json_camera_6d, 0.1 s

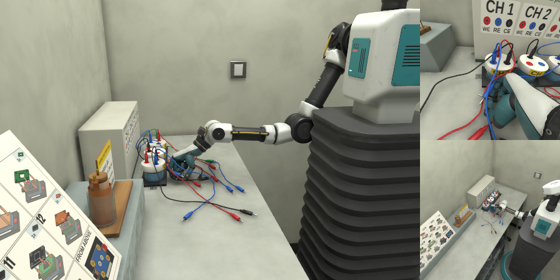R -113 144 1106, -13 98 -16, -96 -8 25, 0, tips 18 38 106, 18 58 108, 7 45 62, -10 43 55, -22 42 51. Base. Camera 512, 0 -95 -33
{"arm": {"position": [-0.113, 0.144, 1.106], "rotation": [-0.231, -0.188, -0.955, -0.965, -0.082, 0.250], "gripper": 0.000, "thumb": [0.018, 0.038, 0.106], "index": [0.018, 0.058, 0.108], "middle": [0.007, 0.045, 0.062], "ring": [-0.010, 0.043, 0.055], "little": [-0.022, 0.042, 0.051]}, "base": [0.000, 0.000, 0.000]}

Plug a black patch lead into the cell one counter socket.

{"arm": {"position": [-0.113, 0.104, 1.099], "rotation": [-0.200, -0.252, -0.947, -0.972, -0.073, 0.225], "gripper": 0.000, "thumb": [0.019, 0.048, 0.100], "index": [0.020, 0.046, 0.101], "middle": [0.007, 0.045, 0.062], "ring": [-0.010, 0.042, 0.055], "little": [-0.021, 0.042, 0.051]}, "base": [0.000, 0.000, 0.000]}
